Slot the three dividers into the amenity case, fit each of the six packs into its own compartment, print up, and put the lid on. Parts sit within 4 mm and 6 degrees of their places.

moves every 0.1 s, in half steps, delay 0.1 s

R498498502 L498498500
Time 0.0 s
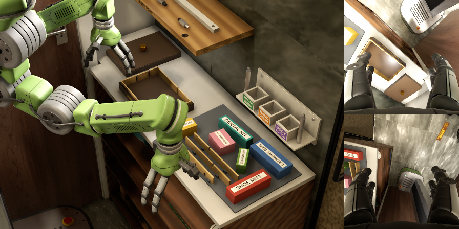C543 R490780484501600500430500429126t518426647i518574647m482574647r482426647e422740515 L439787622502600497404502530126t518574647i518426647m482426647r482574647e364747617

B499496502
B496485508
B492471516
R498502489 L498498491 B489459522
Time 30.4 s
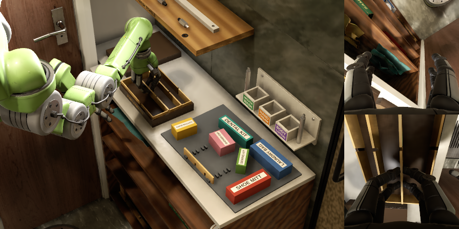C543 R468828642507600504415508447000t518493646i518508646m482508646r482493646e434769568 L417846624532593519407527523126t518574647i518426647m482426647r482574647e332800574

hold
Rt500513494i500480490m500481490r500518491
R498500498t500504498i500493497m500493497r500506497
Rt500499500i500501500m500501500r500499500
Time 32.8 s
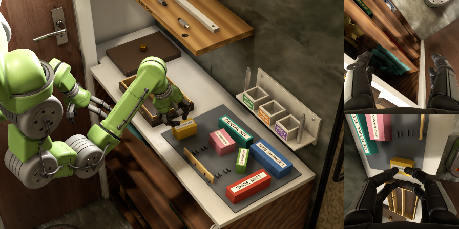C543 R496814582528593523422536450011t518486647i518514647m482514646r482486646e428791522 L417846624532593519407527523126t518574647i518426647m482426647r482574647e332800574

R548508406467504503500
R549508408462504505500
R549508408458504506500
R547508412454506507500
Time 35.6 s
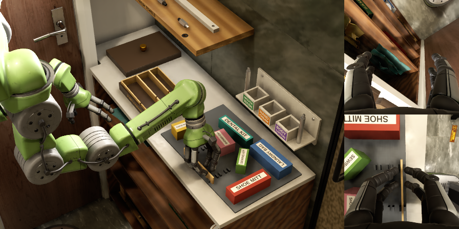C543 R515829546519594471417499444011t518486647i518514647m482514646r482486646e439784524 L417846624532593519407527523126t518574647i518426647m482426647r482574647e332800574

R498508500
hold
hold
Rt500503500i500497500m500497500r500503500
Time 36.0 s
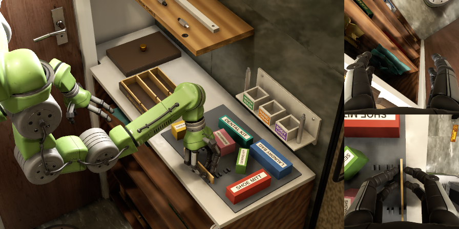C543 R515831546519594471417500444011t518486647i518514647m482514646r482486646e438786523 L417846624532593519407527523126t518574647i518426647m482426647r482574647e332800574

Rt500506500i500495500m500495500r500505500
hold
Rt500506500i500495500m500495500r500505500
Rt500501500i500499500m500495500r500505500
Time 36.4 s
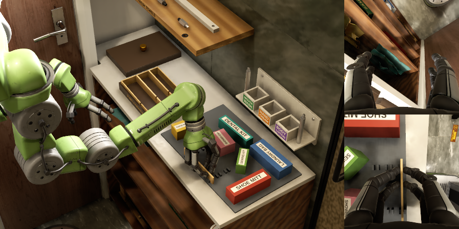C543 R515831546519594472417500444003t518491647i518510647m482510647r482490647e438786523 L417846624532593519407527523126t518574647i518426647m482426647r482574647e332800574

R498492498t500504498i500495498m500496498r500504498
R498484498t500510495i500485493m500486493r500514493
R498480500t500517491i500476487m500477487r500522487
R498480500t500518490i500474485m500475486r500525486
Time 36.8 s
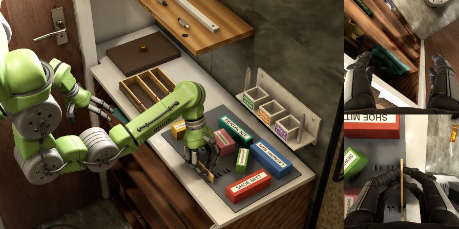C543 R515829546519594472417500444000t518493647i518509647m482508646r482492646e439785523 L417846624532593519407527523126t518574647i518426647m482426647r482574647e332800574

hold
Rr500524487
hold
hold
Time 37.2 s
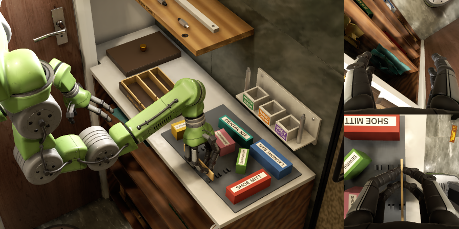C543 R515827546519594472417500444000t518493646i518508646m482508646r482493646e439784523 L417846624532593519407527523126t518574647i518426647m482426647r482574647e332800574

R500488500
R498476502
R494458509504494499500
R490450520511486498500
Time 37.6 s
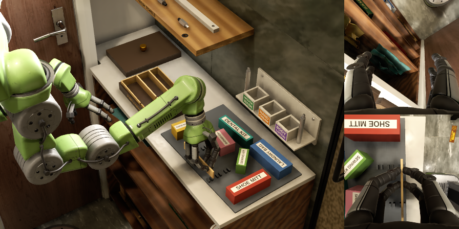C543 R515824546519594472418500443000t518493646i518508646m482508646r482493646e439783524 L417846624532593519407527523126t518574647i518426647m482426647r482574647e332800574

R483458545519474496500
R476474569524462491500
R468486585527452487500
R466490597528446485500e462526488
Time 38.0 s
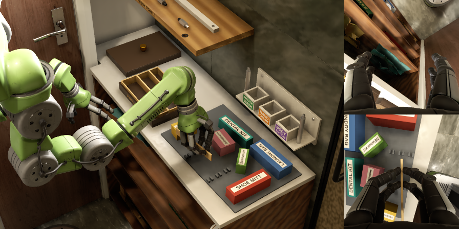C543 R511817558528595491432513428000t518493646i518508646m482508646r482493646e435783523 L417846624532593519407527523126t518574647i518426647m482426647r482574647e332800574

R463492603524444482500
R462492605518446481500
R462494609510446482500
R461496610504446482500
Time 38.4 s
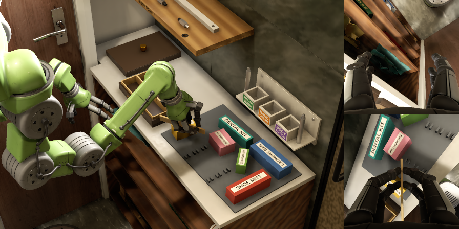C543 R504815580538591517468531411000t518493646i518508646m482508646r482493646e428788522 L417846624532593519407527523126t518574647i518426647m482426647r482574647e332800574

R458498614495446485500
R458500616486444487500
R457504620480444490500
R457506622475444493500
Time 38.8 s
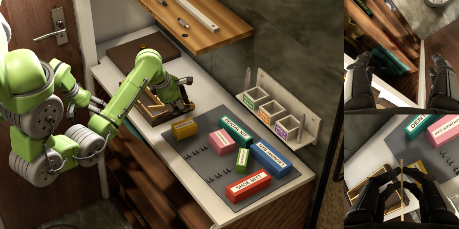C543 R496815605538588527508526404000t518493646i518508646m482508646r482493646e428787530 L417846624532593519407527523126t518574647i518426647m482426647r482574647e332800574

R458510618470446496500
R459512610467448499500
R466512589473458503500
R475512560483470503500
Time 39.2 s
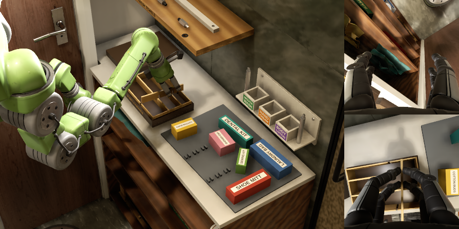C543 R488818629530593520544504410000t518493646i518508646m482508646r482493646e432777548 L417846624532593519407527523126t518574647i518426647m482426647r482574647e332800574

R486512530491484502500
R494510509
R498504500500498500500
R500504498
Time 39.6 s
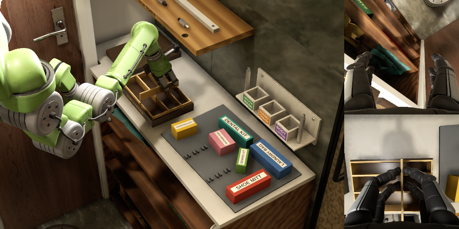C543 R486820636527595517553500415000t518493646i518508646m482508646r482493646e434772557 L417846624532593519407527523126t518574647i518426647m482426647r482574647e331800574

R500500498
hold
hold
hold
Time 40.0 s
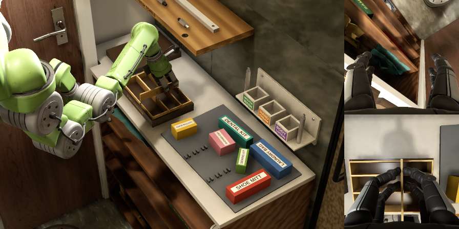C543 R486821636527595517553500415000t518493646i518508646m482508646r482493646e434772557 L417846624532593519407527523126t518574647i518426647m482426647r482574647e332800574

hold
R501498496
hold
R499498496
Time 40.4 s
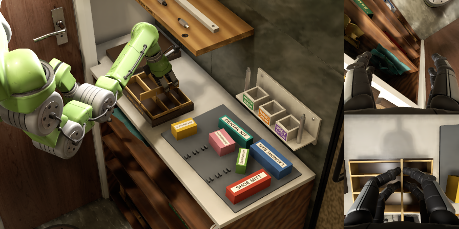C543 R486820635527595517553500415000t518493646i518508646m482508646r482493646e434772557 L417846624532593519407527523126t518574647i518426647m482426647r482574647e332800574

hold
hold
R500500498
R500502498
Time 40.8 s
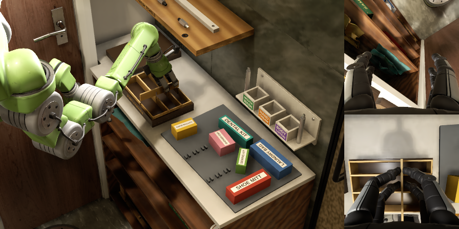C543 R486821635527595517553500415000t518493646i518508646m482508646r482493646e434772557 L417846624532593519407527523126t518574647i518426647m482426647r482574647e332800574

R498504498
R498504498
R498508498
R499510496
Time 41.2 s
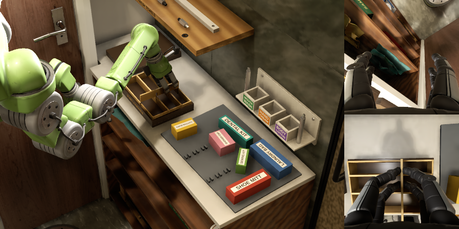C543 R486822635527595517553500415000t518493646i518508646m482508646r482493646e434772557 L417846624532593519407527523126t518574647i518426647m482426647r482574647e332800574

R499512496
R500512498
R500512500
R500512500
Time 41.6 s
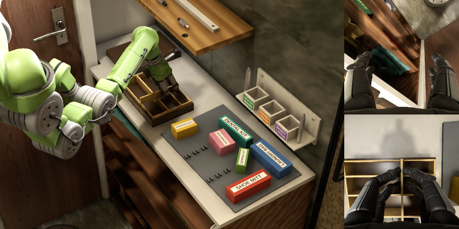C543 R486824635527595517553500415000t518493646i518508646m482508646r482493646e434774556 L417846624532593519407527523126t518574647i518426647m482426647r482574647e332800574

R500512498
R499514496503500496500
R497514495
R496514497
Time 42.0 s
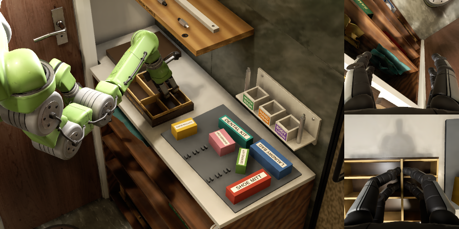C543 R486828635528594517553500415000t518493646i518508646m482508646r482493646e434775556 L417846624532593519407527523126t518574647i518426647m482426647r482574647e332800574

R500510498
R500508498500500498500
hold
R498500498
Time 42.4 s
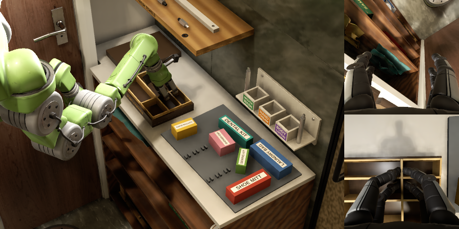C543 R486830635529594518553499415000t518493646i518508646m482508646r482493646e433777555 L417846624532593519407527523126t518574647i518426647m482426647r482574647e332800574

hold
hold
Rt500508496i500486494m500487494r500512494
R500498498t500499500i500499500m500499500r500501500
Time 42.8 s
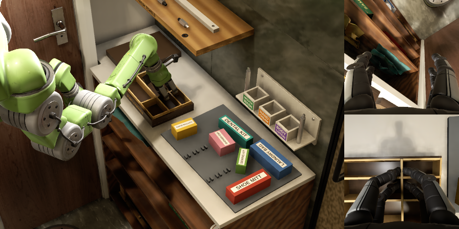C543 R486830635529594518553499415000t518493646i518508646m482508646r482493646e433777555 L417846624532593519407527523126t518574647i518426647m482426647r482574647e332800574

Ri500501500m500501500r500499500
Rt500499500i500502500m500502500r500499500
Rt500499500i500502500m500502500r500499500
R498498498t500498500i500502500m500502500r500498500
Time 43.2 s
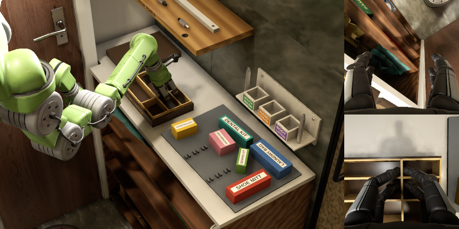C543 R486830635529594518553499415004t518491647i518511647m482510646r482491646e433777555 L417846624532593519407527523126t518574647i518426647m482426647r482574647e332800574

R498492498t500497500i500503500m500503500r500496500
R498480498i500502500m500502500r500498500
R503456495t500493500i500507500m500507500r500493500
R507436487t500488500i500512500m500512500r500488500
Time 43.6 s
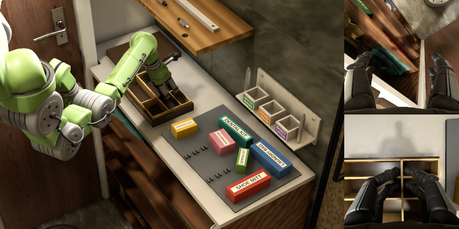C543 R486826635530594518553499415011t518487647i518514647m482514646r482487646e433775555 L417846624532593519407527523126t518574647i518426647m482426647r482574647e332800574

R517424475t500484500i500516500m500516500r500483500
R529426459502502498500t500482500i500518500m500519500r500481500
R542444445t500482500i500519500m500519500r500481500
R548466434501504496500t500482500i500519500m500519500r500481500
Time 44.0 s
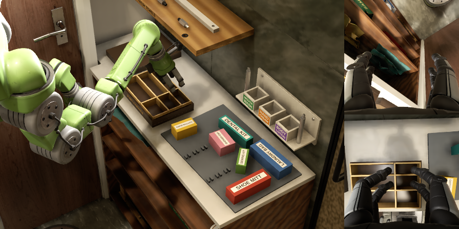C543 R490812629530593519553500415046t518469647i518531647m482531647r482469647e434772553 L417846624532593519407527523126t518574647i518426647m482426647r482574647e332800574

R553482429501504496500t500484500i500517500m500517500r500483500
R553490429501504496500
R553494429503504496500
R553496429
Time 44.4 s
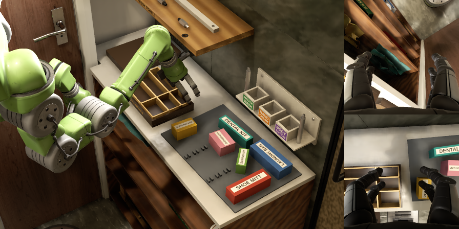C543 R501809615533592519550500414083t518451647i518549647m482549647r482451647e437774545 L417846624532593519407527523126t518574647i518426647m482426647r482574647e332800574

R553498429501502496500
R553500429501504494500
R551502429
R551504429503504496500
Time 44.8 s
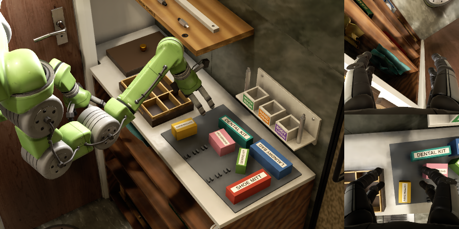C543 R513809600536591520549500413084t518450647i518550647m482550647r482450647e439777537 L417846624532593519407527523126t518574647i518426647m482426647r482574647e332800574

R553506429503504496500
R553506431503502496500
R548508434501502496500
R543508439501504496500
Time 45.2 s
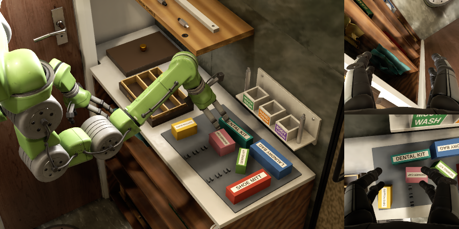C543 R524810585538590521547501412084t518450647i518550647m482550647r482450647e441779530 L417846624532593519407527523126t518574647i518426647m482426647r482574647e332800574

R533510456501502496500
R520512471
R509510486500500498500
R501508494
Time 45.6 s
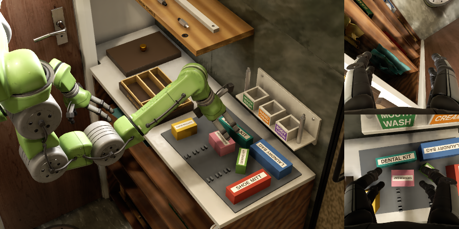C543 R530813577540589521546500411084t518450647i518550647m482550647r482450647e443781526 L417846624532593519407527523126t518574647i518426647m482426647r482574647e332800574

hold
hold
hold
hold
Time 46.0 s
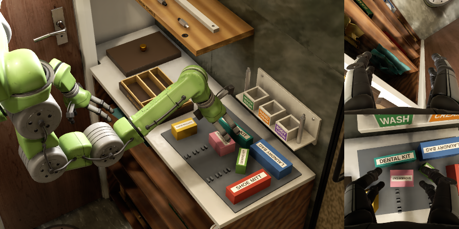C543 R530814576540589521546500411084t518450647i518550647m482550647r482450647e442782525 L417846624532593519407527523126t518574647i518426647m482426647r482574647e332800574

hold
hold
R498498502
hold
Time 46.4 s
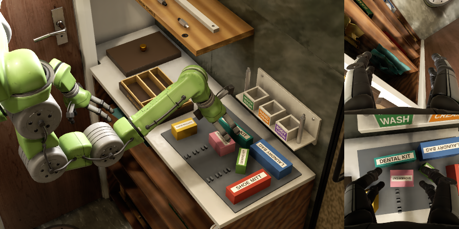C543 R530813577541589521546500411084t518450647i518550647m482550647r482450647e442782525 L417846624532593519407527523126t518574647i518426647m482426647r482574647e332800574

hold
hold
R502506498
R506514501500502500500
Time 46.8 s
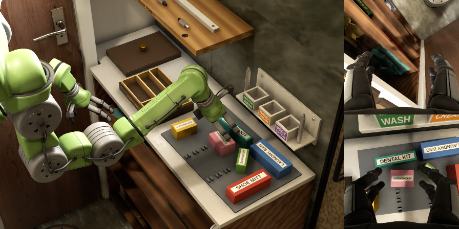C543 R530813577541589521546500411084t518450647i518550647m482550647r482450647e442782525 L417846624532593519407527523126t518574647i518426647m482426647r482574647e332800574

R507526504
R509534504
R508536502
R502534500
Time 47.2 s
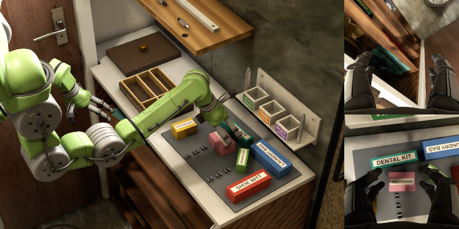C543 R532820578540589521545500411084t518450647i518550647m482550647r482450647e443783526 L417846624532593519407527523126t518574647i518426647m482426647r482574647e332800574

R498528500
R498518500500500498500
R498510500
hold
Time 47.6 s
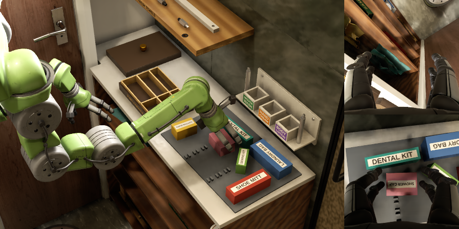C543 R533825578541589521545500411084t518450647i518550647m482550647r482450647e442785525 L417846624532593519407527523126t518574647i518426647m482426647r482574647e332800574

hold
Rt500504500i500498500m500497500r500503500
Rt500506500i500496500m500495500r500505500
Rr500505500
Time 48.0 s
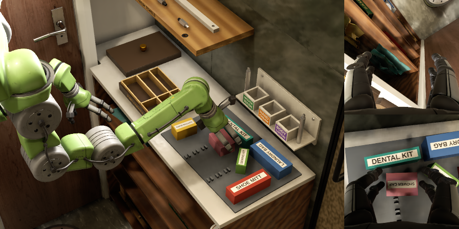C543 R533825578541589521545500411082t518452647i518550647m482549647r482451647e442785525 L417846624532593519407527523126t518574647i518426647m482426647r482574647e332800574

Ri500495500m500495500r500505500
Ri500495500m500495500r500504500
hold
Rt500502500i500497500m500501500r500501500
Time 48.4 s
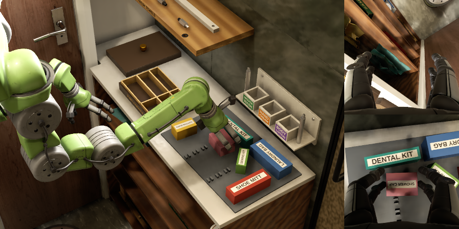C543 R533825578541589521545500411072t518456647i518544647m482544647r482456647e442785525 L417846624532593519407527523126t518574647i518426647m482426647r482574647e332800574

Rt500501500i500496500m500495500r500506500
Rt500505499i500491499m500489499r500511499
Rt500507499i500487498m500484498r500515498
Rt500501500i500502500m500498500r500501500
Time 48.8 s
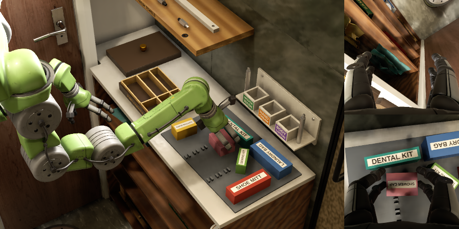C543 R533825578541589521545500411059t518460646i518535646m482543646r482457646e442785525 L417846624532593519407527523126t518574647i518426647m482426647r482574647e332800574

R498492498r500501500
R498486498m500498500
R500484498t500498500i500504500
R498486500m500497500r500503500
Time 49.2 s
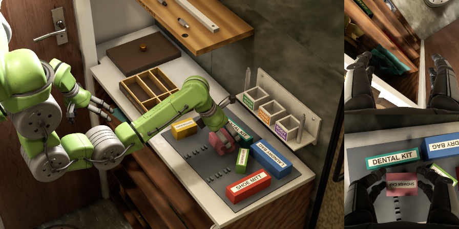C543 R533824578541589521545500411066t518459647i518541647m482544647r482456646e442785525 L417846624532593519407527523126t518574647i518426647m482426647r482574647e332800574

R498490500m500496500
Rr500504500
hold
Rm500495500r500505500
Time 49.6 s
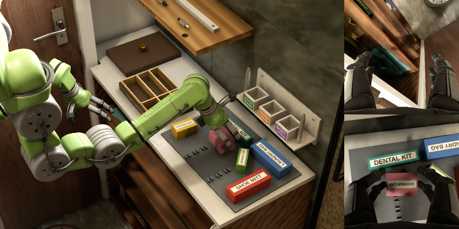C543 R533822578541589521545500411068t518458646i518542646m482544647r482456646e443784525 L417846624532593519407527523126t518574647i518426647m482426647r482574647e332800574

hold
R498490500r500506500
R498478500m500494500
R491456504
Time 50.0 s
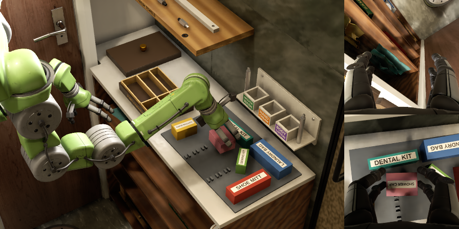C543 R533820578541589521545500411068t518458646i518542646m482544647r482456646e443784526 L417846624532593519407527523126t518574647i518426647m482426647r482574647e332800574

R482440511r500506500e497474505 Le500502500
R463442523500498498500
R443456537m500493500r500507500
R425474548502498498500
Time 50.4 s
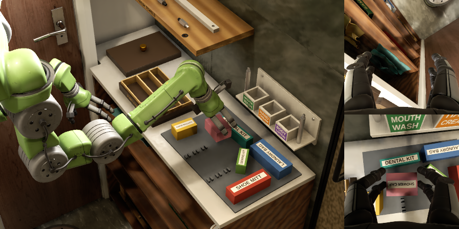C543 R527810581542588521546500411068t518458646i518542646m482543647r482457647e442780527 L417846624532593519407527523126t518574647i518426647m482426647r482574647e332800574

R417484555503496496500
R413490558503496496500r500508500
R413494558503496496500m500492499
R413496558
